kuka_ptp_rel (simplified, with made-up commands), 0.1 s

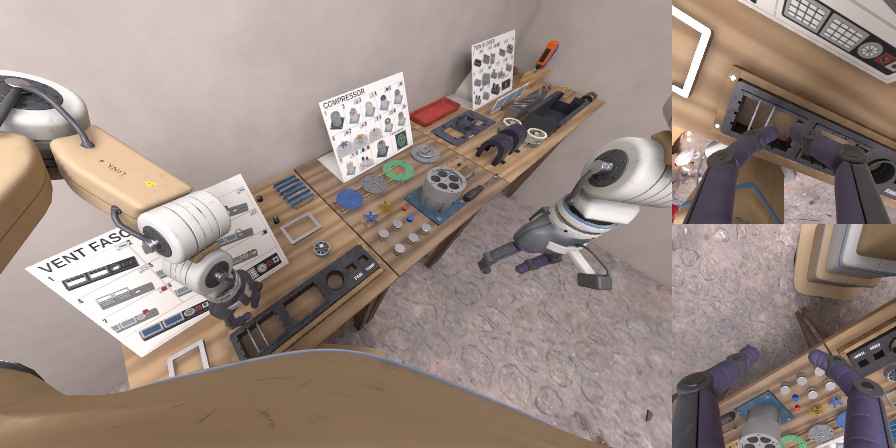R joints 112 51 -103 134 -84 13 77, 293 -302 252, 0 0 -100, -9 100 0, 50, tips 0 -34 146, 0 33 147. L joints 93 23 -122 139 -67 -21 1, 213 211 117, 0 0 -100, 94 -34 0, 9, tips 0 13 146, 0 -13 146. Torso joints 608. Base. Camera 89 5 647, 58 5 -81, 8 -100 0

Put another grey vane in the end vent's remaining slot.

R: GRIP(49.8)
L: PTP_REL {A1 2.11, A2 1.82, A3 0.29, A4 -0.41, A5 0.38, A6 2.39, A7 4.49}
L: GRIP(9.4)
